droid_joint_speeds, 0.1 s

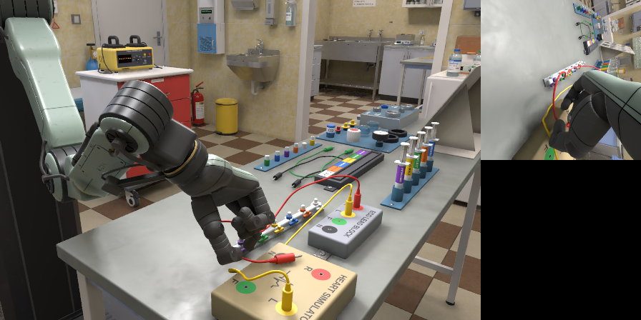R joints 7 35 90 42 -107 -107, 711 52 47, 53 6 -85, -29 95 -12, 11, tips 22 35 129, 23 78 131, 8 53 89, -13 48 80. Torso joints 498. Base. Camera 1053 -318 375, -66 68 -33, 72 70 1

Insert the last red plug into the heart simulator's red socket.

[-0.25, 0.07, 0.12, -0.76, -0.19, 0.07, 0.90, 0.000, 0.000, 0.000, 0.000, 0.000, 0.000, 0.000, 0.000, 0.000, 0.000, 0.000, 0.000, 0.000, 0.000, 0.000, 0.00]
